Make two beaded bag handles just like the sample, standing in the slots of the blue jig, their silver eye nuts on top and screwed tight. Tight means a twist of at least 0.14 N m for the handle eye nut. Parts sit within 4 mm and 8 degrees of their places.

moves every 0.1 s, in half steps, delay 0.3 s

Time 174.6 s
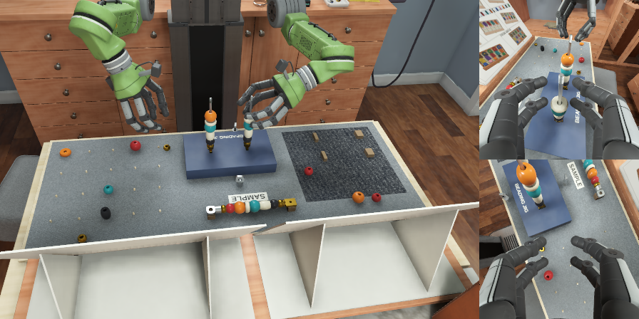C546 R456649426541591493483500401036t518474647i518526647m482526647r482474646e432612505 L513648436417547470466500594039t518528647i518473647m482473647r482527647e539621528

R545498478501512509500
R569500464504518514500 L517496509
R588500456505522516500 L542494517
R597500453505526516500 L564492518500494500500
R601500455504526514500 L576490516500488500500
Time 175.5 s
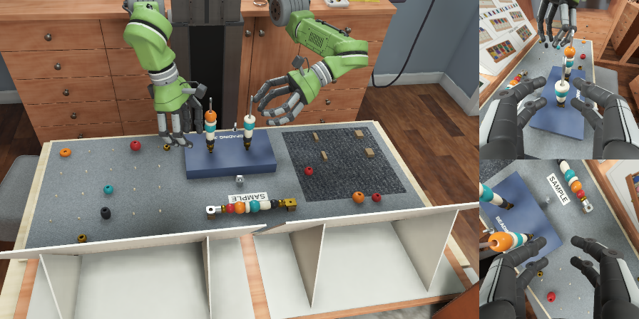C546 R482650412525596490461501408035t518474647i518526647m482526647r482474646e447606490 L527646439419547464460500591039t518527646i518473647m482473647r482527647e542620530

R603514507489520485500 L589494490504460495500
R603516514487520482500 L591494489504460495500
R602518520486518480500 L591494489504460495500
R600520525482516478500 L591494489504460495500
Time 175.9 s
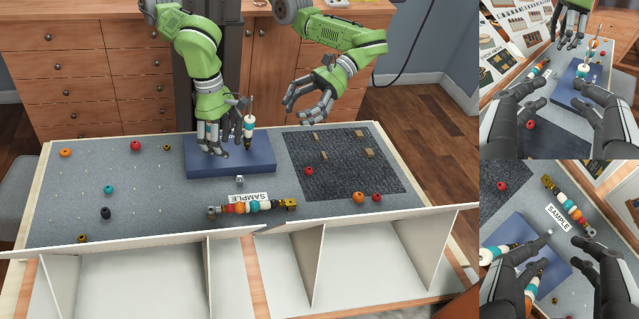C546 R504652410526595483446500416035t518474647i518526647m482526647r482474646e456606489 L547645437433550446437500578039t518527646i518473647m482473647r482527647e544620533

R600520530480516477500 L589494490504460495500
R600520532480516477500 L588494488504460495500
R597522532480516477500 L579492489504464495500
R594526531481516479500 L567494491503468498500
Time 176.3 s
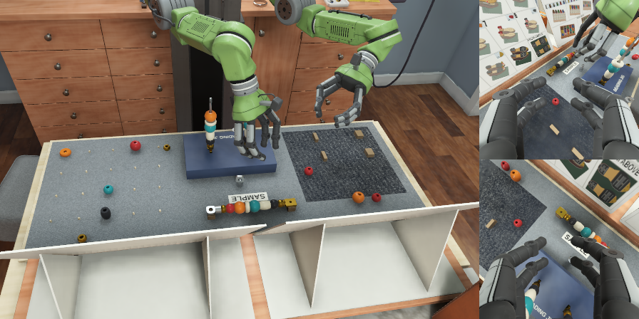C546 R527656413535589470436500423035t518474647i518526647m482526647r482474646e461612496 L567645434452554431418499557039t518527646i518473647m482473647r482527647e546620534

R589536529480514482500 L541496495502480499500
R581544527481512483500 L515498498501490497500
R553554520486508487500 L500498500
R520560511493504492500
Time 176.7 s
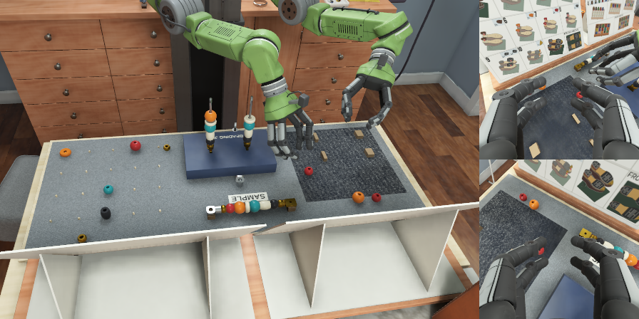C546 R548661419543578454427500432035t518474647i518526647m482526647r482474646e467617502 L584644431470557423407499536039t518527646i518473647m482473647r482527647e549619533

R500544504
hold
hold
R497500502
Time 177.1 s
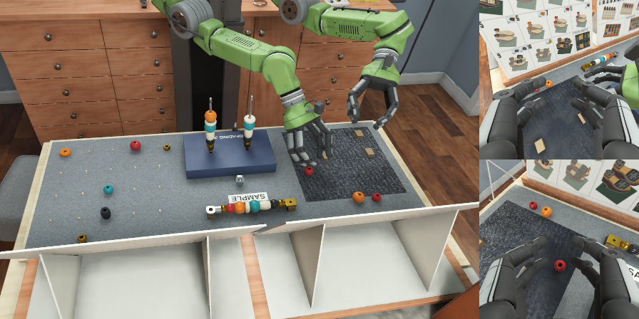C546 R558673421545571446424500436035t518474647i518526647m482526647r482474646e470621504 L586644431472557423406500534039t518527646i518473647m482473647r482527647e548619533

hold
hold
hold
R496498500 L496498500
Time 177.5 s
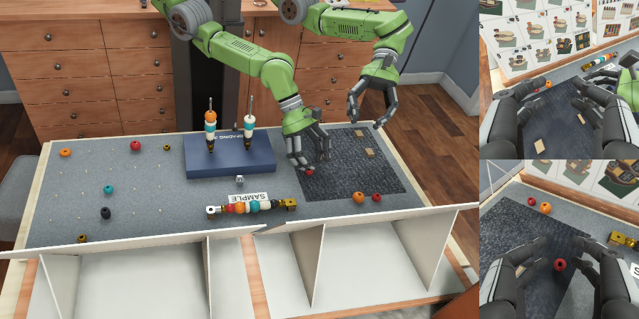C546 R558674421546571446424500435035t518474647i518526647m482526647r482474646e470621504 L585644431473557423406500534039t518527646i518473647m482473647r482527647e548619533

hold
hold
hold
R497510502t500504500i500495500m500496500r500503500
R497522502t500505500i500494500m500494500r500505500 L497498502
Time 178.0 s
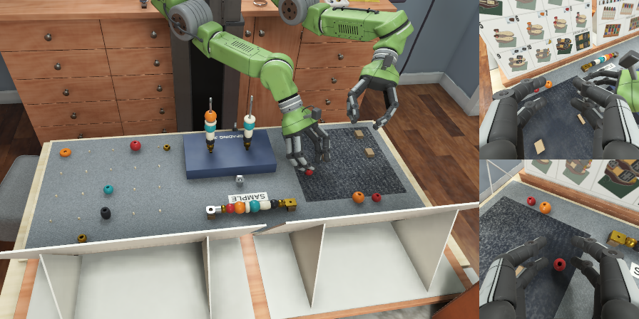C546 R558674421546571446424500435035t518474647i518526647m482526647r482474646e469621504 L585644431473557423406500534039t518527646i518473647m482473647r482527647e548619533

R497528502t500505500i500494500
R497526502t500505500i500494500m500494500r500504500
R497516502t500505500i500494500m500494500r500504500
Rt500505500i500494500m500494500r500504500
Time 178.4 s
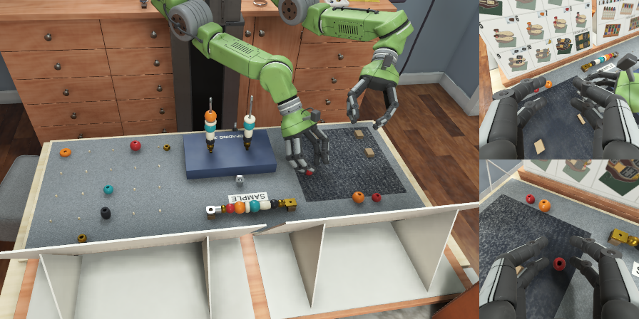C546 R558677421545571446424500435027t518478647i518522647m482522647r482477646e470622504 L585644431473557423406500534039t518527646i518473647m482473647r482527647e548619533

Rt500505500i500494500m500494500r500504500
Rt500505500i500494500m500499500r500499500
Rt500505500i500494499r500499500
Rt500505500i500494500m500500499
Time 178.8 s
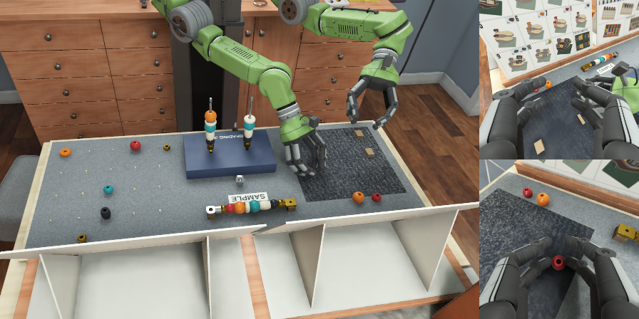C546 R557680421546571446424500435015t518484647i518515647m482516647r482481647e470623504 L585644431473557423406500534039t518527646i518473647m482473647r482527647e548619533

Rt500505500i500494500r500501500
Rt500505500i500495500
Ri500499500m500499500
Rt500503498i500494497m500493498r500506498
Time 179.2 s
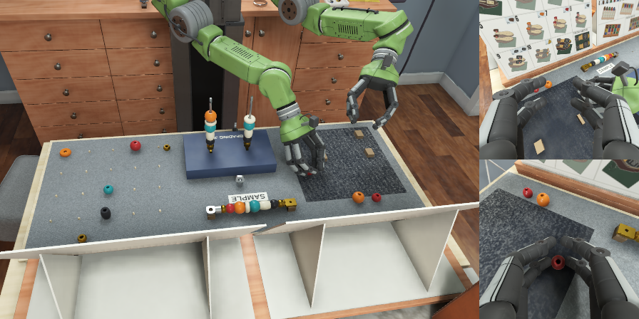C546 R557680421546571446424500435002t518490647i518508647m482516647r482480647e470623504 L585644431472557423406500534039t518527646i518473647m482473647r482527647e548619533

Ri500495497
R497500502m500494498
hold
hold
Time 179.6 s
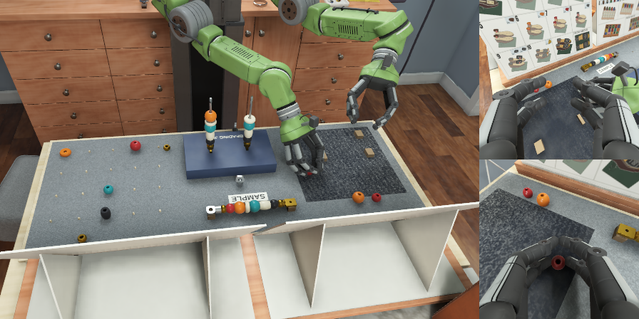C546 R557680421546571446424500435000t518493647i518506647m482515647r482481647e470623504 L585644431472557423406500534039t518527646i518473647m482473647r482527647e548619533

hold
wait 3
R497472502
R495442503499498498500
R483418503496490498500
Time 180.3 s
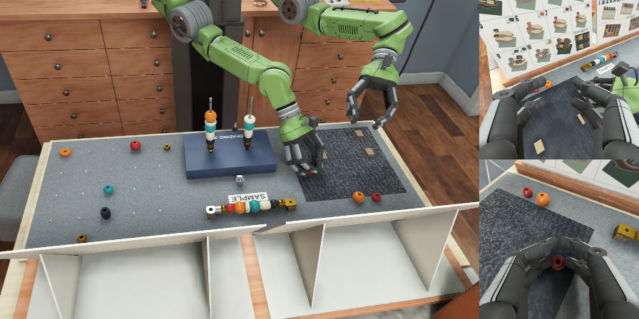C546 R557680421546571446424500435000t518493646i518505646m482515647r482481646e470623504 L585644431472557423406500534039t518527646i518473647m482473647r482527647e548619533

R466410506495480496500
R455402506494472494500e451506512 Le502498499
R447398505493468492500
R444400507496466493500
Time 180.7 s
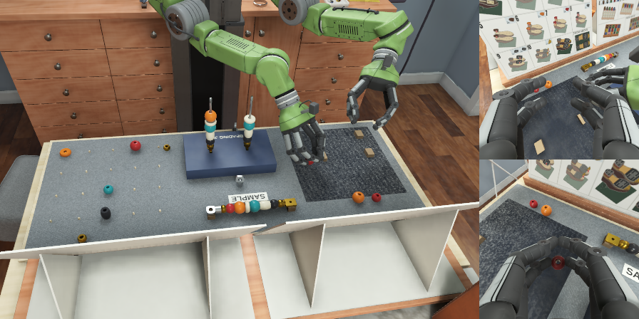C546 R554666422551569448428500430000t518493646i518505646m482515647r482481646e464622506 L585644431472557423406500534039t518527646i518473647m482473647r482527647e548619533

R441404506497464495500
R433410509498464497500
R424416509499466498500
R414428511502468503500
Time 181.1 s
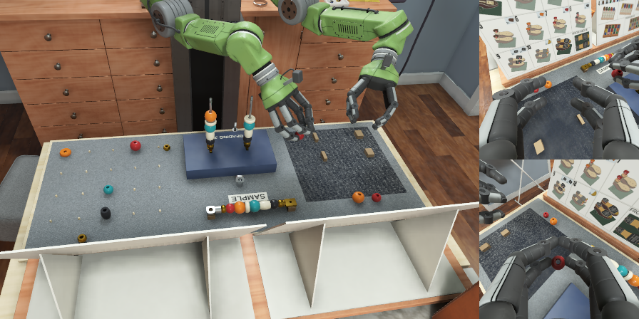C546 R543645424565564459447500415000t518493646i518505646m482515647r482481646e455621508 L585644431472557423406500534039t518527646i518473647m482473647r482527647e548619533

R406438513504470507500
R401452516503472510500t500502499
R399464517504476511500
R401480516503480510500
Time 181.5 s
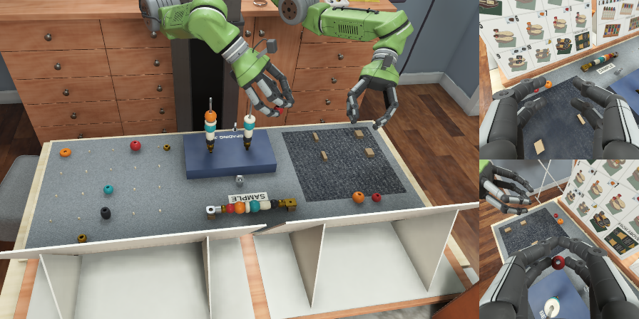C546 R526629426572565475468499405000t518493646i518505646m482515647r482481646e448617506 L585644431472557423406500534039t518527646i518473647m482473647r482527647e548619533

R404492514504486507500t500502499
R415504513
R430510511501498502500
R458508508
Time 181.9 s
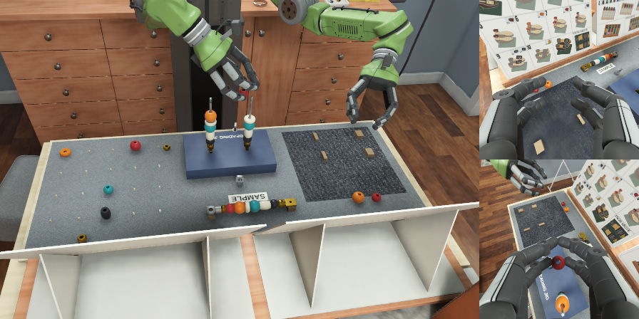C546 R505625430570570486481499402000t518492646i518505646m482515647r482481646e441612506 L585644431472557423406500534039t518527646i518473647m482473647r482527647e548619533

hold
R498500501
hold
R498500501
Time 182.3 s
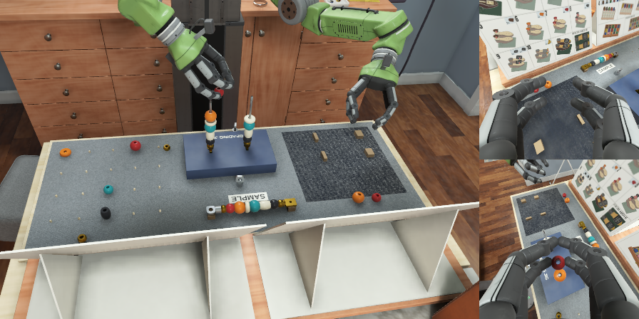C546 R496626431570570487482499402000t518492646i518505646m482515647r482481646e438613509 L585643431473557423406500534039t518527646i518473647m482473647r482527647e548619533

hold
hold
hold
R484502505500498500500
R471508505
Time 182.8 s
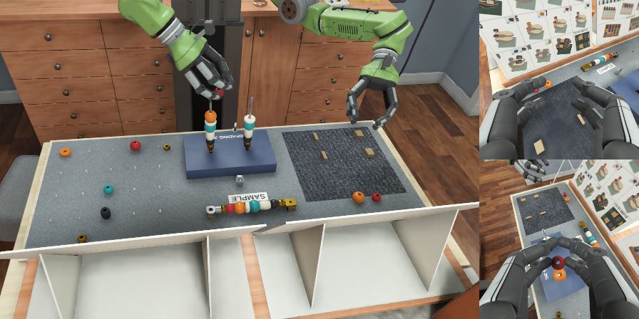C546 R496626431570571487482500402000t518492646i518505646m482515647r482481646e438613509 L585644431473557423406500534039t518527646i518473647m482473647r482527647e548619533

R472514504
R484518505
R492524502
R497532502
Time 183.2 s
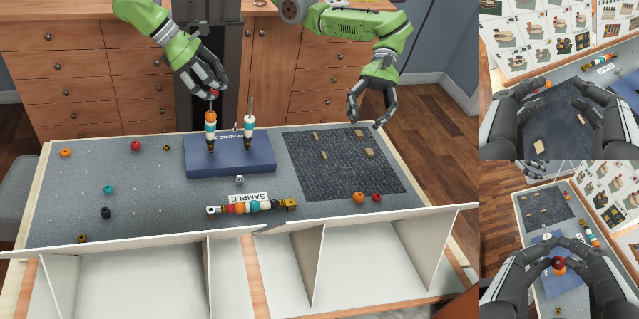C546 R492628432570571488483500401000t518492646i518505646m482515647r482481646e437613510 L585644431472557423406500534039t518527646i518473647m482473647r482527647e548619533

R499542503
R499546503
R499530503
hold
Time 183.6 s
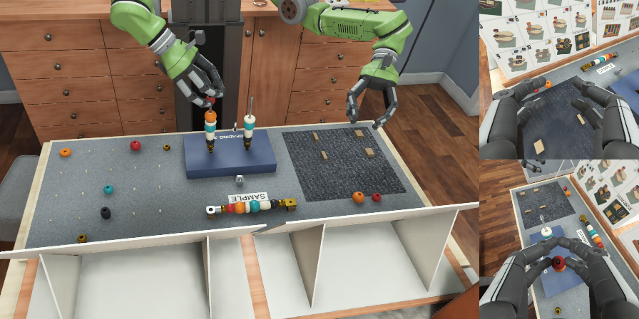C546 R491635432570571488483500401000t518492646i518505646m482515647r482481646e437616511 L585644431473557423406500534039t518527646i518473647m482473647r482527647e548619533

hold
hold
R498500501
hold
hold
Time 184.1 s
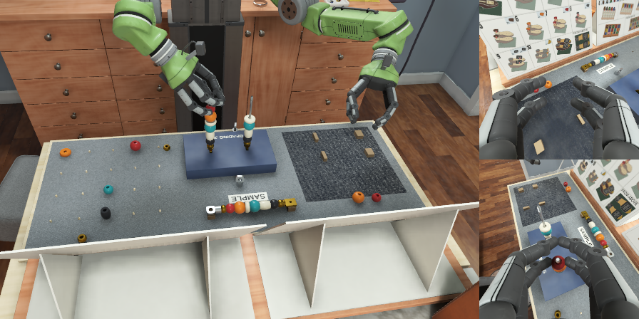C546 R491639432570571488483500401000t518492646i518505646m482515647r482481646e436618512 L585644431473557423406500534039t518527646i518473647m482473647r482527647e548619533

Rt500501500i500498499m500496499r500504499 L498504492504492500500t500501500i500498500m500498500r500502500
Rt500494500i500506500m500501499r500501499 L497510479510484497500
Rt500487501i500515501m500506500r500497500 L497514467514476496500t500501500
Rt500485500i500518500m500508500r500495500 L497518463519470496500t500501500
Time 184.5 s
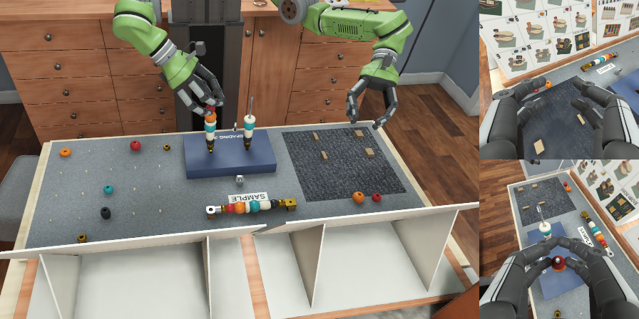C546 R491639432570571488483500401000t518492646i518505646m482515647r482481646e436618512 L585644430474558423405500532039t518528646i518472647m482472647r482527647e548619533

Rm500508500 L497520460519468496500
Ri500507500m500504500 L497518460519468496500
L497518460518468499500
R496496505 L499518459518468499500
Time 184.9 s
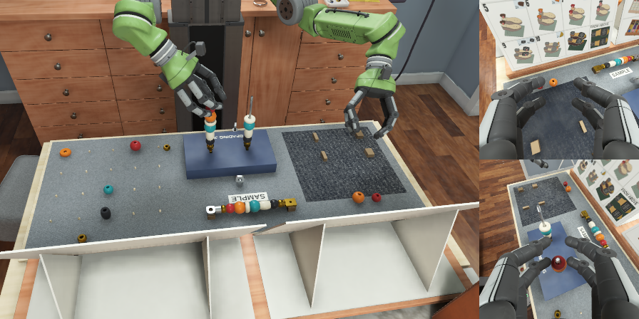C546 R491639432570571488483500401027t518478646i518521646m482522647r482477646e436618512 L585648422490568427401499513042t518529647i518471647m482471647r482529647e546618529

R481480507 L500520461519468501500
R463466503500502500500 L500520461519468501500
R447476485500512500500 L500520461519468501500
R437496463502522499500 L500520461518468503500
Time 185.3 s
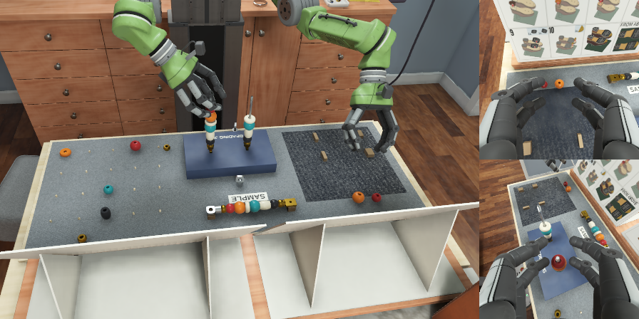C546 R490637432570571488483500401031t518476646i518523647m482524647r482476646e436617513 L586653413506578437401499490042t518529647i518471647m482471647r482529647e546615521

R432514442502530499500 L500522461517468506500
R431528429501536502500 L500526461517468506500
R433536425498538501500 L500536465516470504500
R433536425498540501500 L502548471515474505500
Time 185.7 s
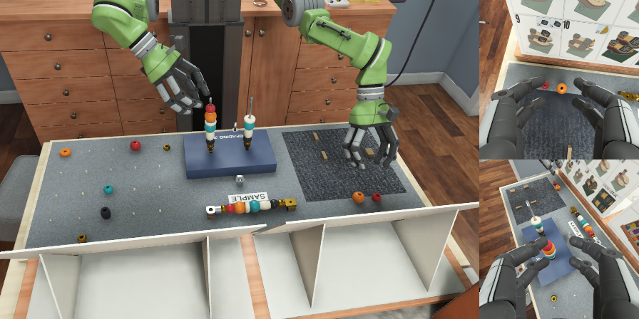C546 R477636424568570478469501405031t518476646i518523647m482524647r482476646e434616511 L586658405516586451406499467042t518529647i518471647m482471647r482529647e548609507

R432534426498540501500 L500556484509484504500
R432534426498540501500 L501554497
R434534427498542501500 L500536504
R434534427498542501500
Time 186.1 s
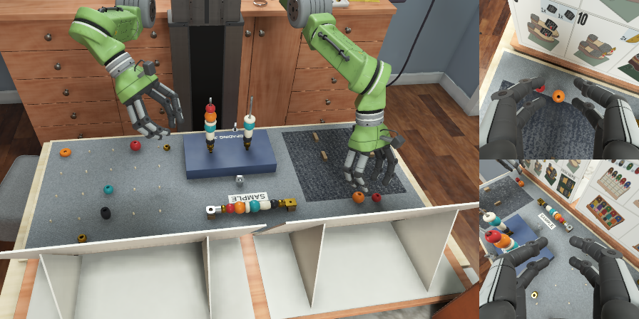C546 R463644407559571461444501417031t518476646i518524647m482524647r482476646e431618507 L587669398521591464413500450042t518529647i518471647m482471647r482529647e549604494

R433534425497540502500
R433534425497540502500
R433534425498542501500
R433534425498542501500
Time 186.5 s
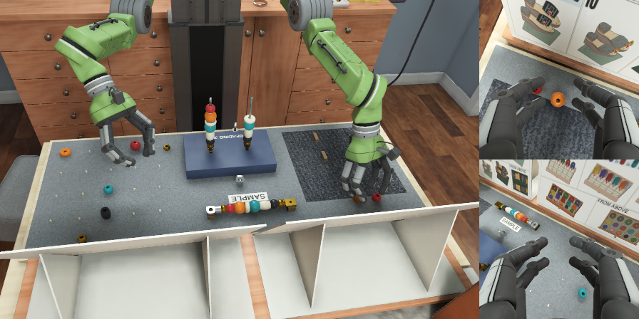C546 R448651391546571446423501436031t518476646i518524647m482524647r482476646e429620500 L587673398521591464413500450042t518529647i518471647m482471647r482529647e550606494

R434534427499540503500
R436538431499540503500
R441546435497536502500
R452554445497532502500
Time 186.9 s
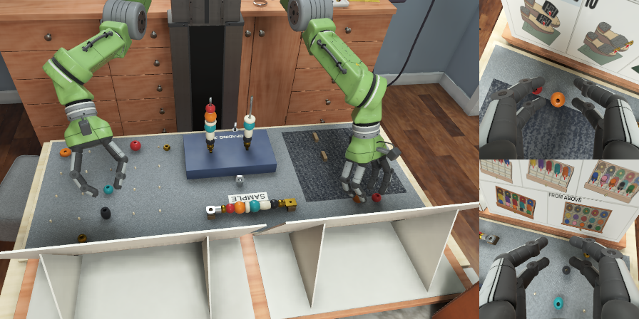C546 R433659374528571436408501461031t518476646i518524647m482524647r482476646e427619491 L587673398521591464413500450042t518529647i518471647m482471647r482529647e550606494

R469560467498520501500
R489560488498510501500
R498540501
hold
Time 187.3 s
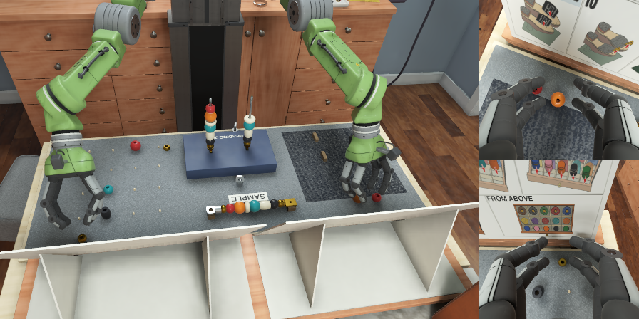C546 R423670362514571431402501481031t518476646i518524647m482524647r482476646e425617481 L587673398521591464413500450042t518529647i518471647m482471647r482529647e550606494

hold
hold
hold
hold
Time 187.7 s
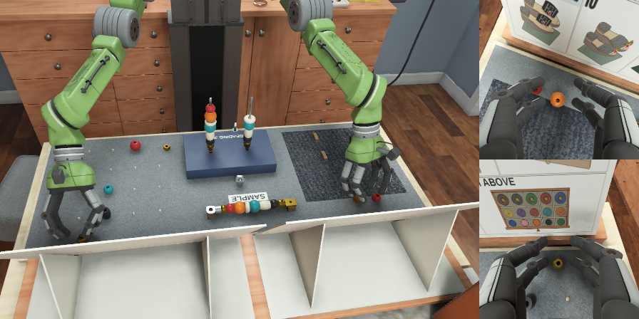C546 R422676362513571431402500482031t518476646i518524647m482524647r482476646e425619481 L587673398521591464413500450042t518529647i518471647m482471647r482529647e550606494

R503498501
R504498502
L502498503
hold
hold
